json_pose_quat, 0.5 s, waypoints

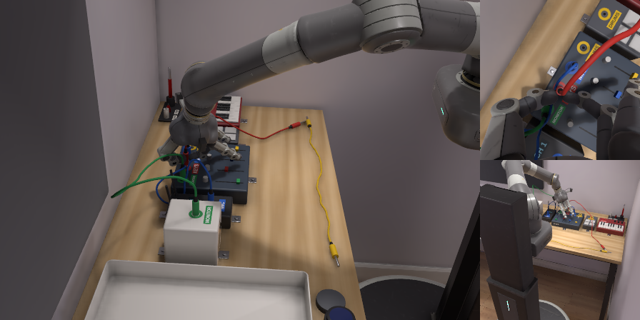R 739 85 876, 23 -32 -92, -81 -58 0, 7, tips 0 -16 157, 30 122 160, 0 14 160, -30 126 156. Base. Camera 436 1127 1564, 13 -83 -54, -98 -18 4
{"arm": {"position": [0.739, 0.085, 0.876], "rotation": [0.093, 0.871, -0.446, 0.182], "gripper": 0.007, "thumb": [0.000, -0.016, 0.157], "index": [0.030, 0.122, 0.160], "middle": [0.000, 0.014, 0.160], "ring": [-0.030, 0.126, 0.156]}, "base": [0.000, 0.000, 0.000]}

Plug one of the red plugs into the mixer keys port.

{"arm": {"position": [0.739, 0.085, 0.874], "rotation": [0.094, 0.871, -0.446, 0.183], "gripper": 0.030, "thumb": [0.000, -0.029, 0.158], "index": [0.030, 0.125, 0.157], "middle": [0.000, 0.023, 0.160], "ring": [-0.030, 0.125, 0.157]}}
